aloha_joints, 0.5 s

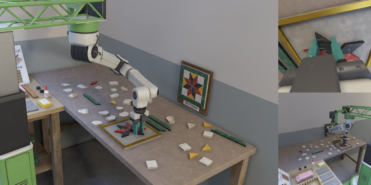R joints -25 67 115 121 -57 -83 -7, 541 -195 34, 0 1 -100, -99 12 0, 33. Torso joints 500. Base. Camera -487 -1238 897, 64 66 -40, 73 -68 5
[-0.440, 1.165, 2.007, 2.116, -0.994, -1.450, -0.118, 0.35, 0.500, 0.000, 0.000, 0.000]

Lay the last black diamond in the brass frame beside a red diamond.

[-0.442, 1.159, 2.014, 2.110, -0.986, -1.443, -0.115, 0.51, 0.500, 0.000, 0.000, 0.000]
